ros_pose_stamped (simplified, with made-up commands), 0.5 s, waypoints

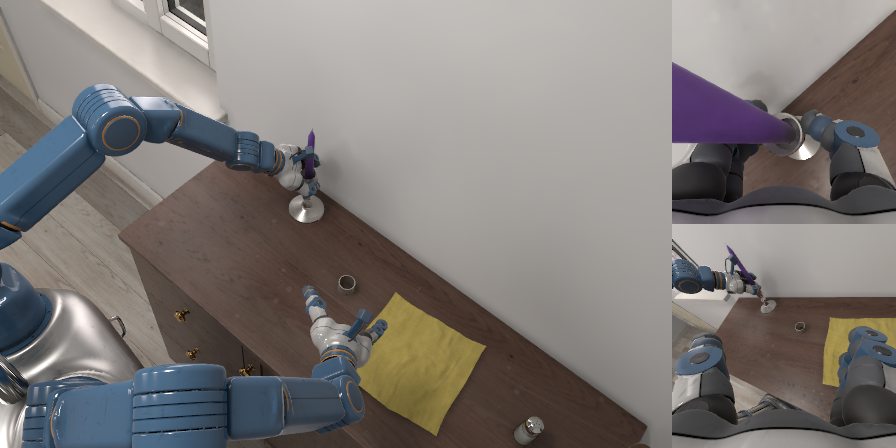R 480 -282 291, 68 59 -45, 44 -81 -39, 115, tips 0 -72 116, 15 70 117, -15 70 117. L 722 81 147, 70 -22 -68, -48 -85 -21, 32, tips 0 28 115, 15 -24 116, -15 -29 117. Camera 85 -583 1286, 43 38 -82, 74 -67 8
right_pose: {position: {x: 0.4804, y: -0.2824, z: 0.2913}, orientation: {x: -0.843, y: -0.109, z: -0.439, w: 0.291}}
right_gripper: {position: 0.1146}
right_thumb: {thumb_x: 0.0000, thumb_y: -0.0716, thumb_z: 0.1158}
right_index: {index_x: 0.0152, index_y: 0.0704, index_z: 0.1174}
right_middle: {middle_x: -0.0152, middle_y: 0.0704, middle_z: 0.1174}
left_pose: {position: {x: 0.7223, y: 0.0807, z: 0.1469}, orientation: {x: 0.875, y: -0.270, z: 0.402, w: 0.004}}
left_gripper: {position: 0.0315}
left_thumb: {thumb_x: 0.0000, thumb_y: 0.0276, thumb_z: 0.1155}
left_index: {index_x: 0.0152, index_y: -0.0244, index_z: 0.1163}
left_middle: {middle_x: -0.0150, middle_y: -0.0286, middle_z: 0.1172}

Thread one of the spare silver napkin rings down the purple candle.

right_pose: {position: {x: 0.4805, y: -0.2820, z: 0.2914}, orientation: {x: -0.843, y: -0.109, z: -0.439, w: 0.290}}
left_pose: {position: {x: 0.7244, y: 0.0814, z: 0.1424}, orientation: {x: 0.887, y: -0.274, z: 0.371, w: 0.001}}
left_gripper: {position: 0.0166}
left_thumb: {thumb_x: 0.0000, thumb_y: 0.0251, thumb_z: 0.1140}
left_index: {index_x: 0.0152, index_y: -0.0241, index_z: 0.1162}
left_middle: {middle_x: -0.0138, middle_y: -0.0237, middle_z: 0.1155}
